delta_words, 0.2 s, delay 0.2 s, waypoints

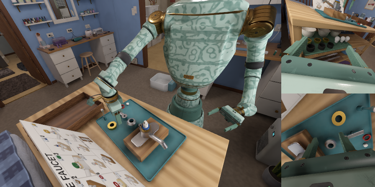R -157 462 418, 0 100 -1, -51 1 86, 60. L 390 593 468, -94 7 -33, -34 -6 94, 110. Base. Camera 567, -5 61 79, 100 8 0

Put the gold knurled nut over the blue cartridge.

R left 43 down 40 away 21 cw 24 open 4 L up 1 B500500500
